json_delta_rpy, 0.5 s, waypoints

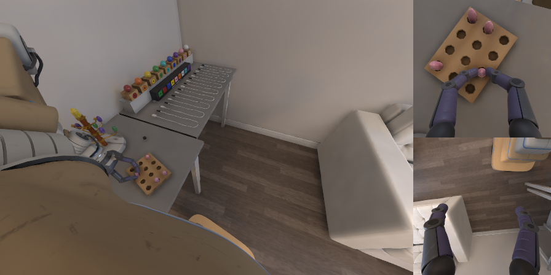R 340 -375 302, 0 0 -100, 0 100 0, 126, tips 0 -74 146, 0 74 147. L 143 438 31, 24 -45 -86, -88 -48 1, 11, tips 0 13 146, 0 -14 146. Base. Head 32 50. Camera 86 41 586, 54 34 -77, 53 -85 0

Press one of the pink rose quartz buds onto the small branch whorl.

{"right": {"position": {"x": 0.0, "y": 0.6, "z": 0.3}}, "left": {"position": {"x": 1.0, "y": 0.8, "z": 7.2}, "rotation": {"roll": 0.2, "pitch": -0.2, "yaw": 0.0}, "grip": 0.00, "thumb": {"thumb_x": 0.0, "thumb_y": -18.2, "thumb_z": -9.0}, "index": {"index_x": 0.0, "index_y": 26.3, "index_z": -13.5}}, "base": {"forward": 0.1, "left": 0.2, "turn_left": 0.0}, "head": {"pan": -0.1, "tilt": 0.0}}
